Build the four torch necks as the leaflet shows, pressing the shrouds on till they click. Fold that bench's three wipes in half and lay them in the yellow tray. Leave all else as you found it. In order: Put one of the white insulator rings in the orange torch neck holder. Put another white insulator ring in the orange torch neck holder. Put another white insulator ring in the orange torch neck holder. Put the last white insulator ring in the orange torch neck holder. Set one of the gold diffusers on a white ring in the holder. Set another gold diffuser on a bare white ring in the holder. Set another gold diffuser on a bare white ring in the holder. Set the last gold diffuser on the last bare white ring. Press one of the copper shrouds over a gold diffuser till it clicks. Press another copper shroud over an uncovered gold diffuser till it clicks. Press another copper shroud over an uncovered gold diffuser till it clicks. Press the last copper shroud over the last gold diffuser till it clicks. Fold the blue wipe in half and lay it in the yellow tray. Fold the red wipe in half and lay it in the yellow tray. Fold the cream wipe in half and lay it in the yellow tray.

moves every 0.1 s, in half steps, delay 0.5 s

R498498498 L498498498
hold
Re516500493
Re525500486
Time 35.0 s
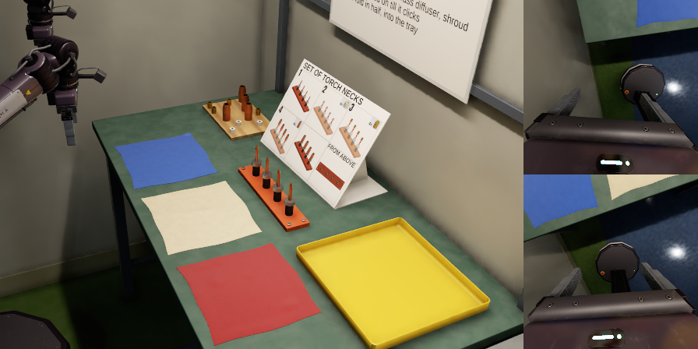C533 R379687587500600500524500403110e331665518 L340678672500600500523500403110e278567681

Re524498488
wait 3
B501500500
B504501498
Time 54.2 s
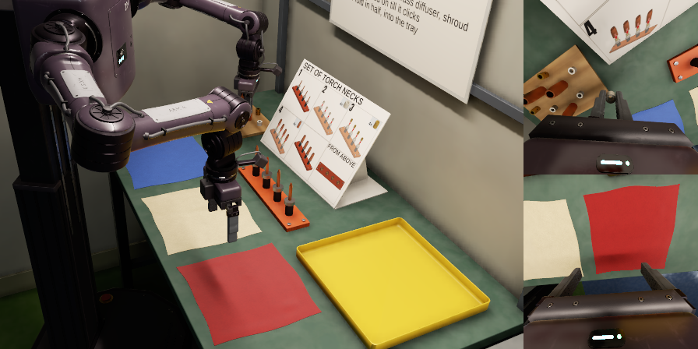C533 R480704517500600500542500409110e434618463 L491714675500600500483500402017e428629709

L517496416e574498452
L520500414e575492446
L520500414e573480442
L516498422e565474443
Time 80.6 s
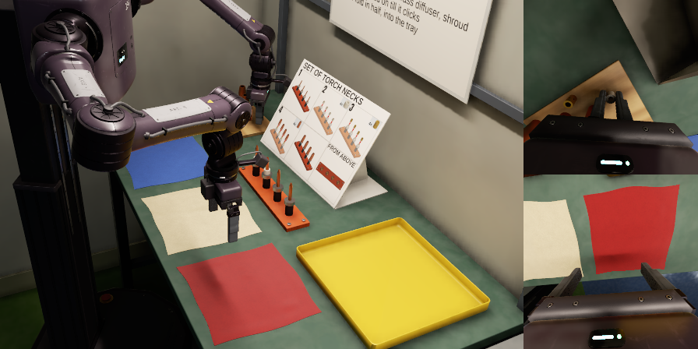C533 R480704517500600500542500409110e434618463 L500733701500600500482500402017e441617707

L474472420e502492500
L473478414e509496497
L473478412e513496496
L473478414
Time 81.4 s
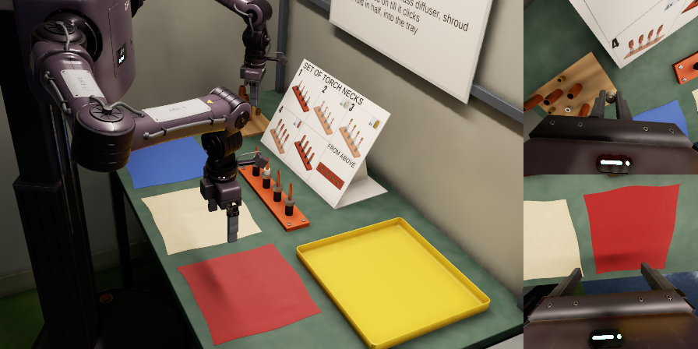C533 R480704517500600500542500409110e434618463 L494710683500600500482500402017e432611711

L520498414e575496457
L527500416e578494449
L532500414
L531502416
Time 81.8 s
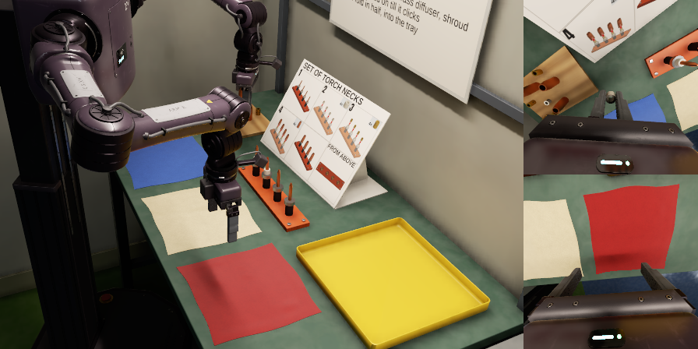C533 R480704517500600500542500409110e434618463 L489705663500600500483500402017e437610709

L531500416
L529500416
L531500416
L531500416e553502420
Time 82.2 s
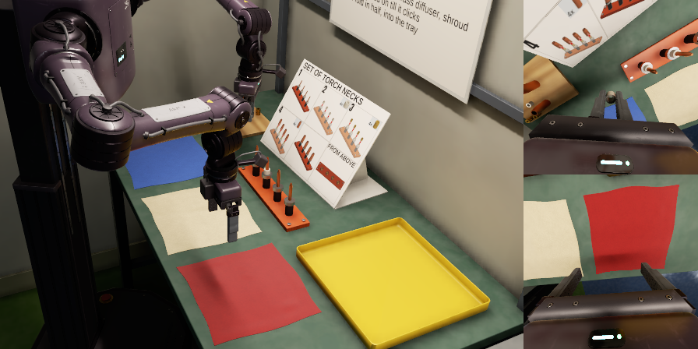C533 R480704517500600500542500409110e434618463 L493704644500600500483500402017e452610700

L531502418e547500417
L531500418
L529500418
L526502425e527494418
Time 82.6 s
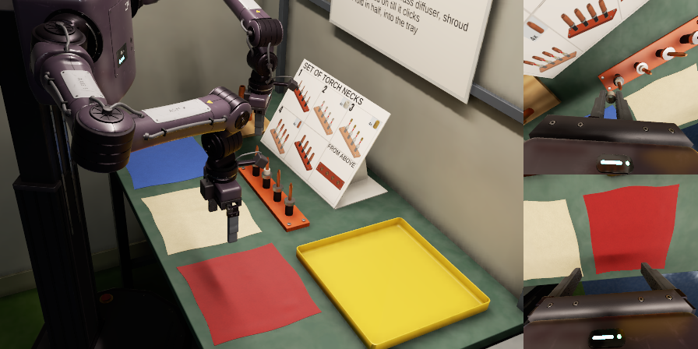C533 R480704517500600500542500409110e434618463 L501705623500600500483500402017e469612682

L523500439e522482425
L518498458
L509498475
L501500492
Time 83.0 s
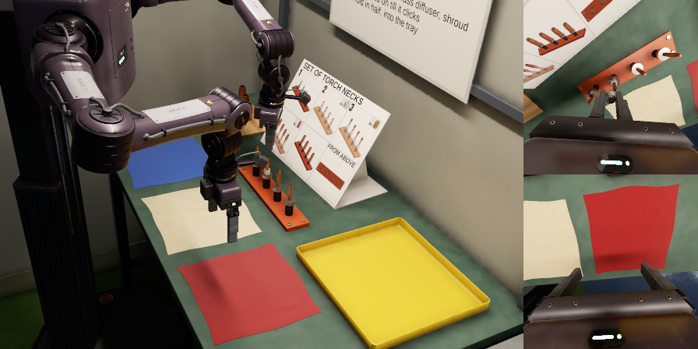C533 R480704517500600500542500409110e434618463 L508705606500600500483500402017e476612668

hold
hold
L498498502
hold
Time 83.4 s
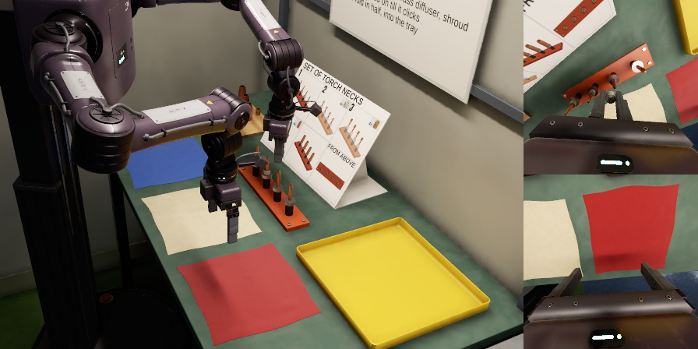C533 R480704517500600500542500409110e434618463 L513706592500600500483500402017e481610653

hold
hold
hold
L497506504
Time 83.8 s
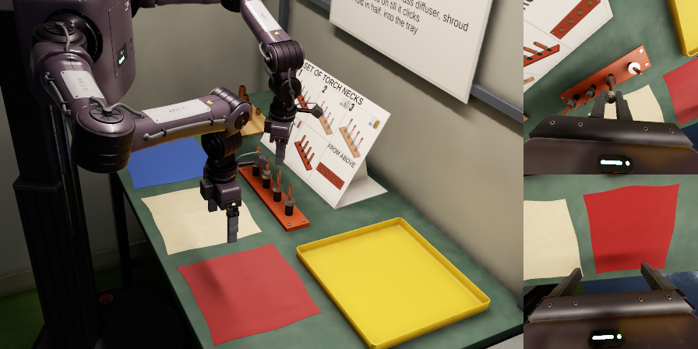C533 R480704517500600500542500409110e434618463 L514706591500600500483500402017e481610652

L498514502
L498518502
L498516502
L498514502
L498510502
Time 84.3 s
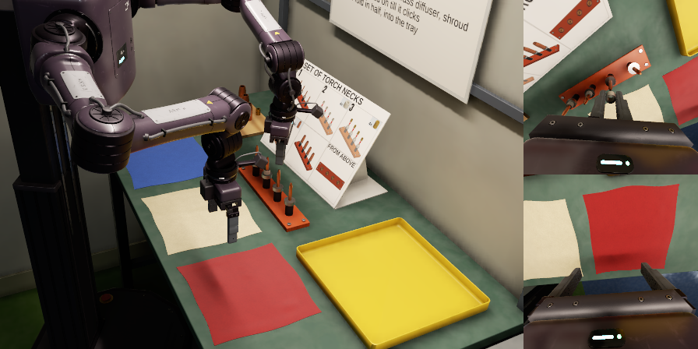C533 R480704517500600500542500409110e434618463 L514706591500600500483500402017e481611652

hold
hold
hold
L496502501
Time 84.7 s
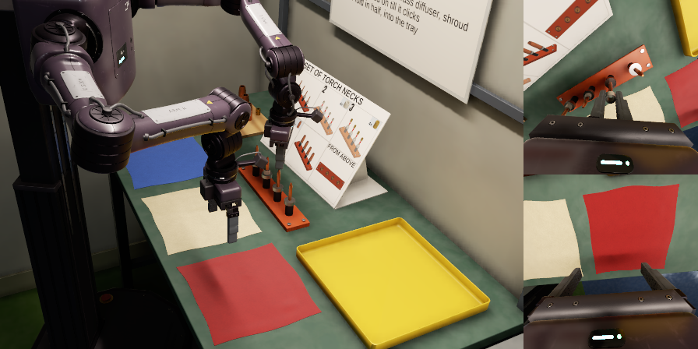C533 R480704517500600500542500409110e434618463 L514709591500600500483500402017e481612651

L496506501
L496508501
L498508502
L497510504
L497510504
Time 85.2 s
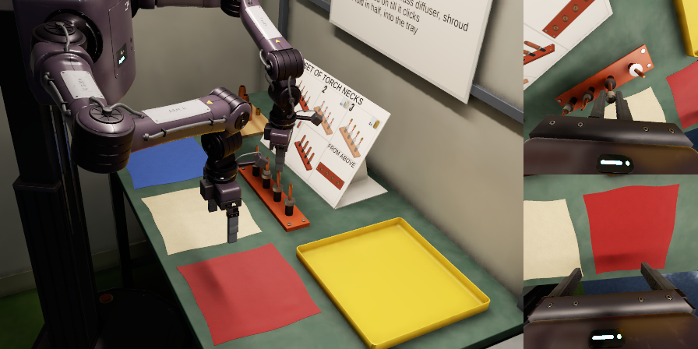C533 R480704517500600500542500409110e434618463 L514711591500600500483500402017e481613651

L498510502
L498510502
L498508502
L498508502
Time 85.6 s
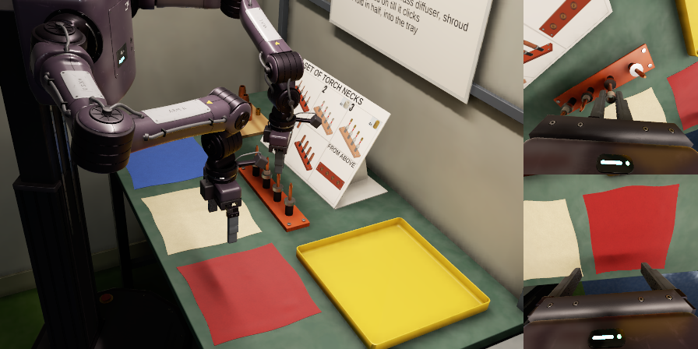C533 R480704517500600500542500409110e434618463 L514713591500600500483500402017e481614650

L498510502
L498510502
L498510502
L498510502
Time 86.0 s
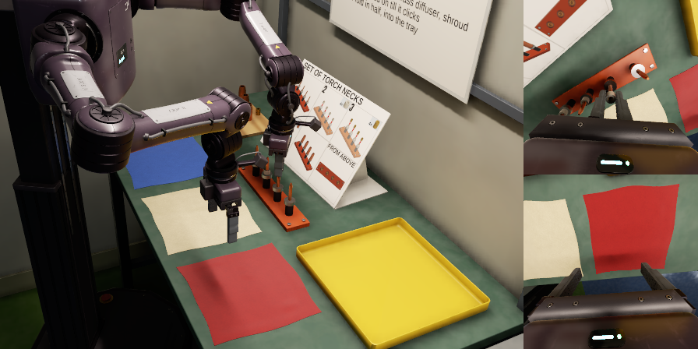C533 R480704517500600500542500409110e434618463 L514715591500600500483500402017e481616650

L498510502
L498508502
L498508502
L498510502
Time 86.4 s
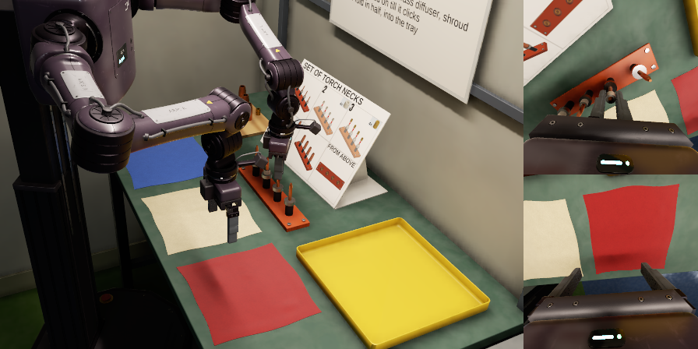C533 R480704517500600500542500409110e434618463 L514718591500600500483500402017e481617650

L498510502
L498510502
L498510502
L498510502
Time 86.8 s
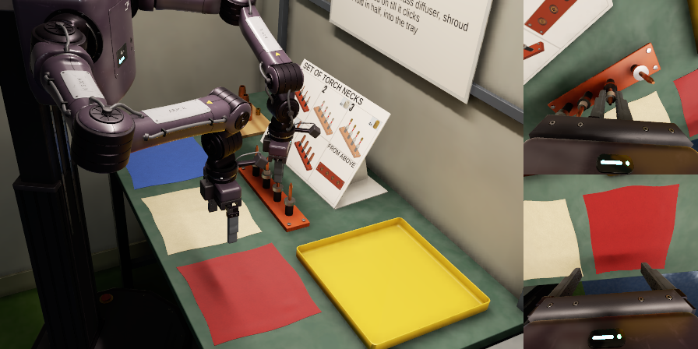C533 R480704517500600500542500409110e434618463 L514720591500600500483500402017e481619649

L498508502
L498508502
L498506502
hold
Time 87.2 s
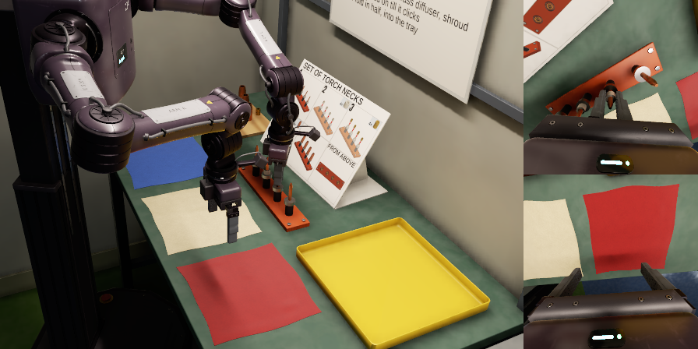C533 R480704517500600500542500409110e434618463 L514723591500600500483500402017e481620648

hold
hold
L498500502500500498511
hold
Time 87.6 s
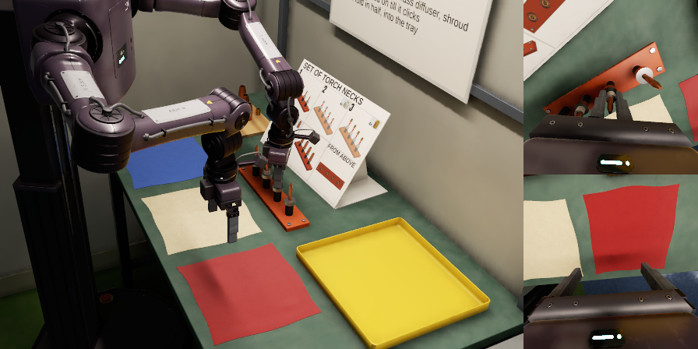C533 R480704517500600500542500409110e434618463 L514725591500600500483500402017e480621648

hold
L498498502
hold
hold
L497492504
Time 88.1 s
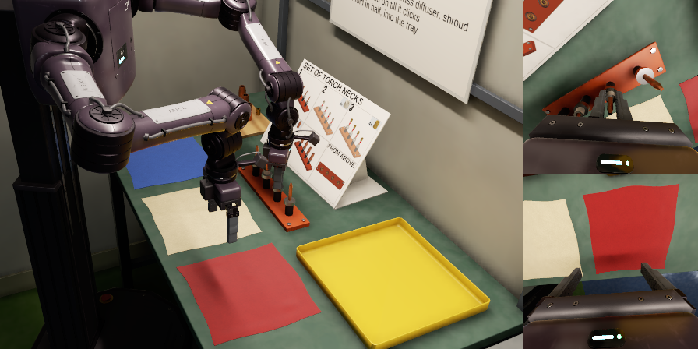C533 R480704517500600500542500409110e434618463 L514725591500600500483500402017e480622648

L497482504
L498466502e504478499
L500444502
L497428506
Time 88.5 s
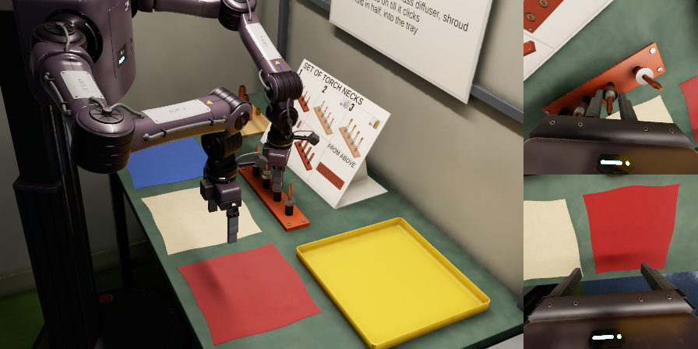C533 R480704517500600500542500409110e434618463 L514725591501600500483500402028e480622648

L492420511
L486436530
L478464557
L469488580e481484572
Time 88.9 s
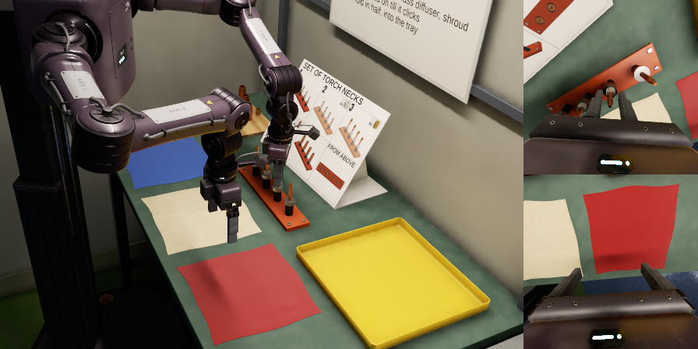C533 R480704517500600500542500409110e434618463 L514720591501600500483500402028e481619649

L464498589
L461502591
L463502591
L464500589
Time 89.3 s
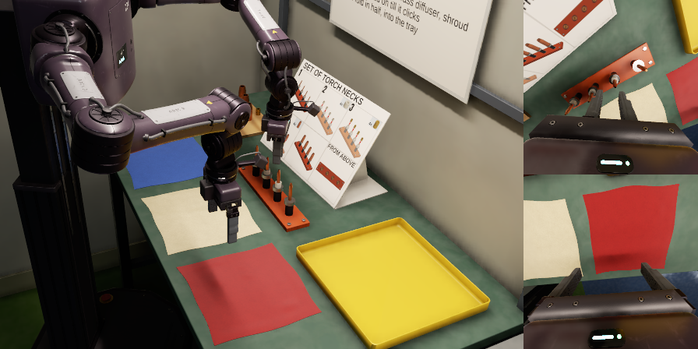C533 R480704517500600500542500409110e434618463 L512705595501600500482500402028e480611655

L464502589
Re506502503 L464502589e447494566
L463502591e442492563
L463500591
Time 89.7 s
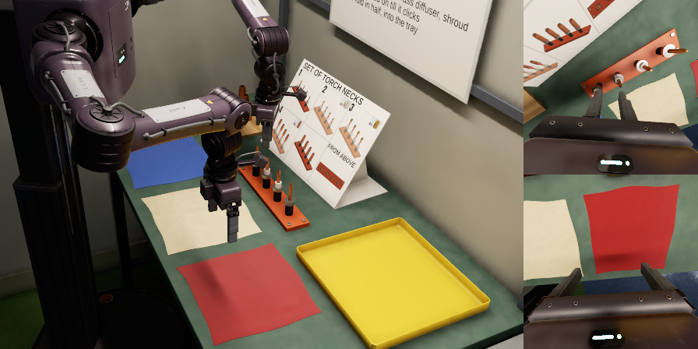C533 R480704517500600500542500409110e434618463 L504705615501600500483500402028e474609674

L464502589
L464502589
L464502589
L468502590
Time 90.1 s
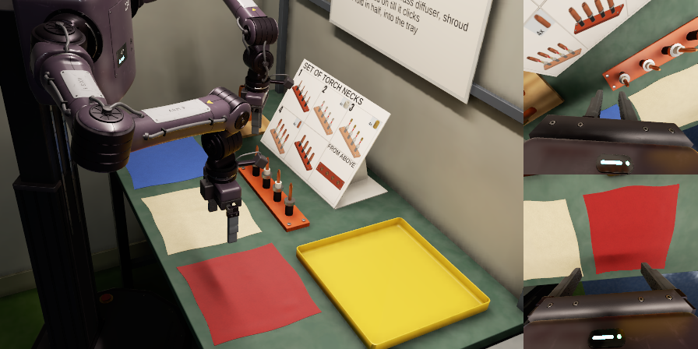C533 R480704517500600500542500409110e434618463 L497705634501600500482500402028e462608691

L471502590
L475504591
L477504591
L477504591
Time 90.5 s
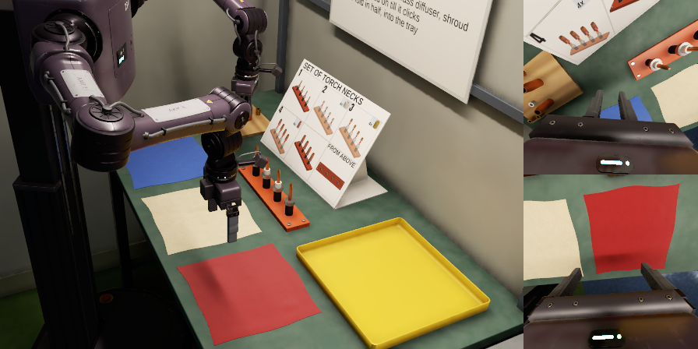C533 R480704517500600500542500409110e434618463 L489706655501600500482500402028e446608704

L477504591
L477504591
L477504591
L477504591e464506500
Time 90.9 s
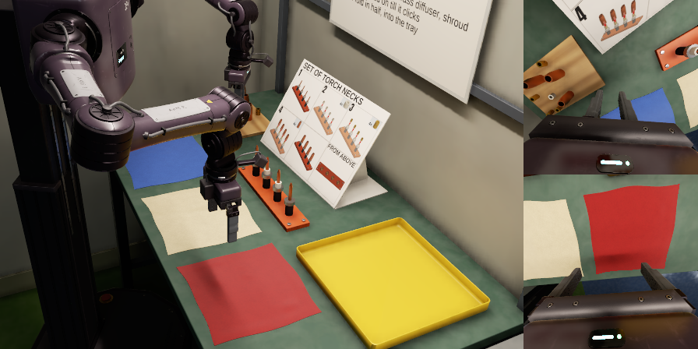C533 R480704517500600500542500409110e434618463 L483707675501600500482500402028e427610712

L478504589e470510499
L478506588
L479510584
L482530564
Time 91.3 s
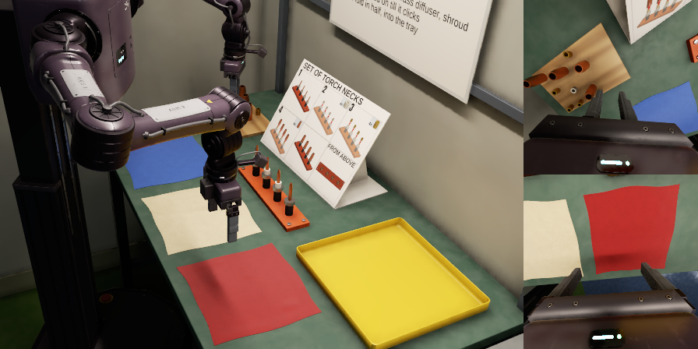C533 R480704517500600500542500409110e434618463 L478708696501600500482500402028e414611715

L492558535
L496572513
L498572502
L498558498
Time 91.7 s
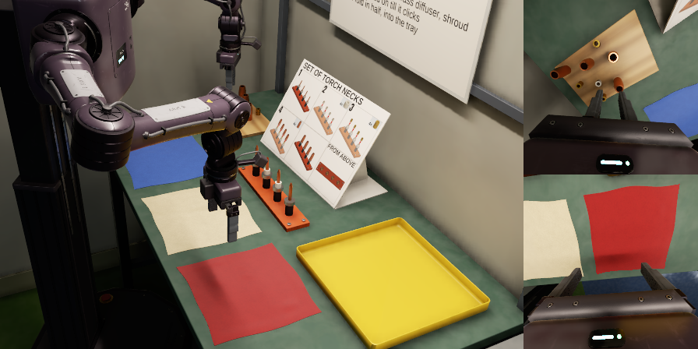C533 R480703517500600500542500409110e434618463 L473710719500600500482500402028e405612715

L496536497
L496524499
L498520498
L498520498500502500500
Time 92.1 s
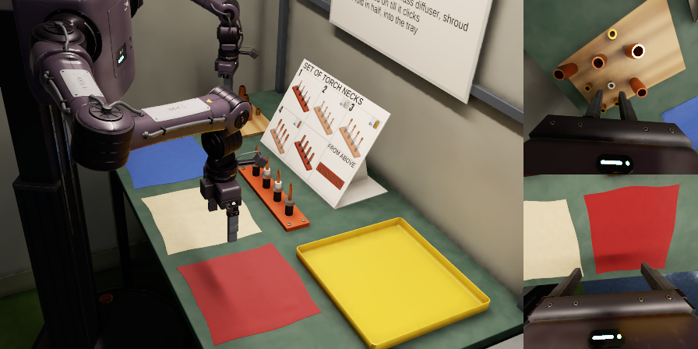C533 R480704517500600500542500409110e434618463 L472723724500600500482500402028e410612715

L498520498
L498518498
L498512498
L498508500
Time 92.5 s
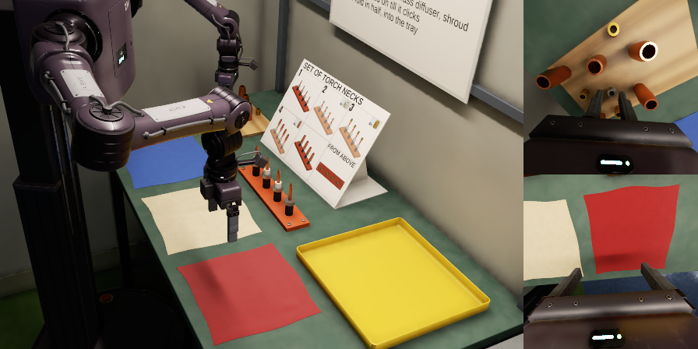C533 R480704517500600500542500409110e434618463 L472732724500600500483500402028e416613715

L498506498
hold
hold
L494498497500500500497
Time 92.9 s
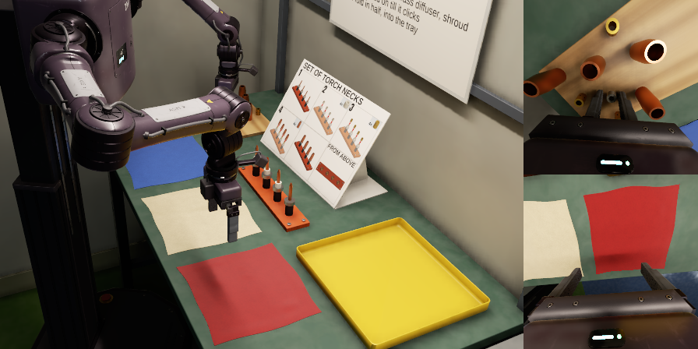C533 R480704517500600500542500409110e434618463 L472737724500600500482500402028e420613714

L491498494
hold
hold
L498498500500500500497
hold
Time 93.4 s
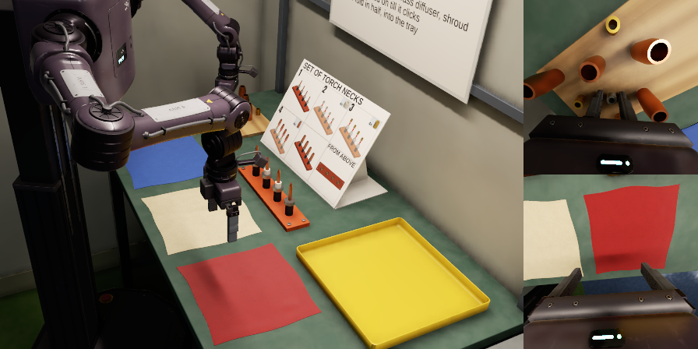C533 R480704517500600500542500409110e434618463 L472738724500600500482500402028e421614714

hold
hold
L498498498500500500497
hold
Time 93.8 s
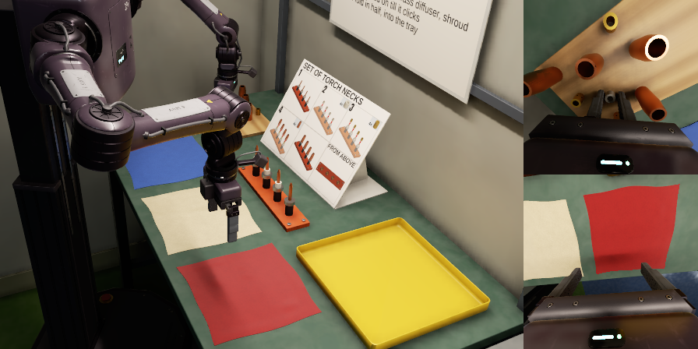C533 R480704517500600500542500409110e434618463 L472738723500600500482500402025e420614714

L498498498500500500497
hold
L498498498500500498497
hold
